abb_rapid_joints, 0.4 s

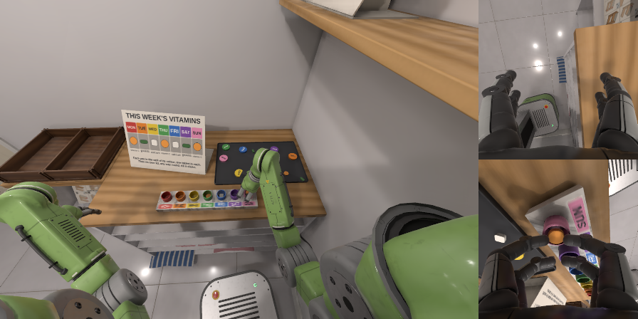R joints -5 -18 50 92 133 149 -17, 459 -106 55, 15 24 -96, -85 53 0, 19, tips 18 -20 131, 18 15 131, -18 12 129, -18 -12 129. L joints 40 -24 80 67 117 139 -114, 383 503 113, 8 27 -96, 96 -29 0, 126, tips 18 74 147, 18 -74 147, -18 -74 147, -18 74 147. Torso joints 714. Base. Camera 109 -14 698, 64 -12 -76, -19 -98 0
T_ROB_R: MoveAbsJ [-5.2,-17.7,49.6,92.0,133.3,148.9,-17.2], vmax, fine, tool0;
T_ROB_R: g_MoveTo 18.5;
T_ROB_R: Set_thumb [18.4,-19.7,131.0];
T_ROB_R: Set_index [18.4,14.8,130.9];
T_ROB_R: Set_middle [-18.4,11.8,129.4];
T_ROB_R: Set_ring [-18.4,-11.9,129.3];
T_ROB_L: MoveAbsJ [40.2,-23.7,79.5,66.6,117.4,139.3,-114.3], vmax, fine, tool0;
T_ROB_L: g_MoveTo 126.1;
T_ROB_L: Set_thumb [18.4,74.0,146.6];
T_ROB_L: Set_index [18.4,-74.1,146.5];
T_ROB_L: Set_middle [-18.4,-74.1,146.5];
T_ROB_L: Set_ring [-18.4,74.1,146.5];
Set_torso [714.2];
Set_base [0.0,0.0,0.0];

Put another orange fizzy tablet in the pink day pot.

T_ROB_R: g_MoveTo 20.5;
T_ROB_R: Set_thumb [18.4,-21.2,131.2];
T_ROB_R: Set_index [18.4,16.3,131.0];
T_ROB_R: Set_middle [-18.4,12.1,129.4];
T_ROB_R: Set_ring [-18.4,-12.4,129.3];
Set_base [-0.1,0.0,0.0];
